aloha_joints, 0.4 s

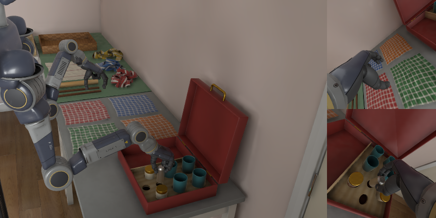R joints 26 18 -30 87 6 -66 5, 546 -208 112, 0 0 -100, 100 1 0, 23, tips 15 25 124, 24 63 125, 6 62 126, -10 43 56, -22 42 51. L joints 13 18 22 122 15 -107 -27, 406 328 263, 0 0 -100, -100 0 0, 69, tips 14 -5 124, 24 -88 126, 7 -89 125, -10 -40 66, -21 -39 60. Torso joints 684. Base. Camera 95 -1173 952, 37 80 -47, 92 -39 5
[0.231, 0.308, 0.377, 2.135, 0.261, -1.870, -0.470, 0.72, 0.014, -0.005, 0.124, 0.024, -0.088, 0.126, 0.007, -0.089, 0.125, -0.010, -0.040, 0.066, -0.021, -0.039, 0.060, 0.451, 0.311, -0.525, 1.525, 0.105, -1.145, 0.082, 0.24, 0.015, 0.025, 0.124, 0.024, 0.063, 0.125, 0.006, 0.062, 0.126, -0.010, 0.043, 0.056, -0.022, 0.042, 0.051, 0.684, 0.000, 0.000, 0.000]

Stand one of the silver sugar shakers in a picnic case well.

[0.230, 0.308, 0.377, 2.134, 0.261, -1.870, -0.470, 0.72, 0.014, -0.005, 0.124, 0.024, -0.088, 0.126, 0.007, -0.089, 0.125, -0.010, -0.040, 0.066, -0.021, -0.039, 0.059, 0.451, 0.292, -0.524, 1.487, 0.098, -1.092, 0.076, 0.08, 0.015, 0.036, 0.122, 0.023, 0.059, 0.124, 0.006, 0.056, 0.123, -0.010, 0.043, 0.056, -0.022, 0.042, 0.051, 0.684, 0.000, 0.000, 0.000]
